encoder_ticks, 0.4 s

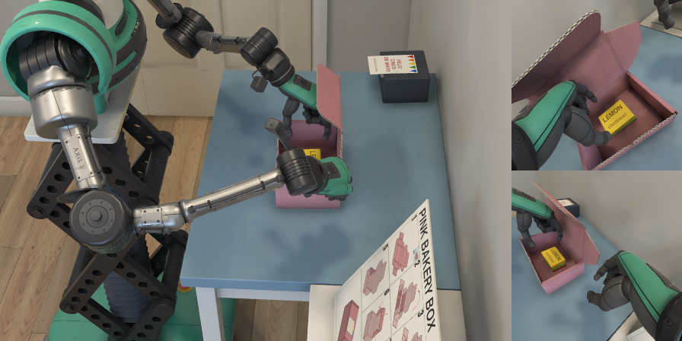R joints 28 53 -25 97 89 -68 -9, 469 -217 1004, -24 35 -90, 83 56 0, 12, tips 15 28 124, 15 66 125, 7 43 74, -10 40 66, -21 39 60. L joints 25 15 -45 112 6 -87 44, 444 -4 965, -1 -7 -100, -99 11 0, 42, tips 15 -7 125, 15 -86 126, 7 -43 74, -10 -41 66, -21 -40 59. Torso joints 368. Base. Camera 493 -1341 2080, -9 73 -67, 100 8 -5
2365,2651,1759,3147,3059,1279,1947,12,15,28,124,15,66,125,7,43,74,-10,40,66,-21,39,60,2332,2214,1541,3318,2118,1057,2547,42,15,-7,125,15,-86,126,7,-43,74,-10,-41,66,-21,-40,59,368,0,0,2048

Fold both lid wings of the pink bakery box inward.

2355,2656,1769,3151,3065,1288,1960,12,15,28,124,15,67,125,7,44,74,-10,40,66,-21,39,60,2329,2224,1552,3329,2135,1054,2538,39,15,-10,125,15,-83,126,7,-43,73,-10,-40,66,-21,-39,60,368,0,0,2048
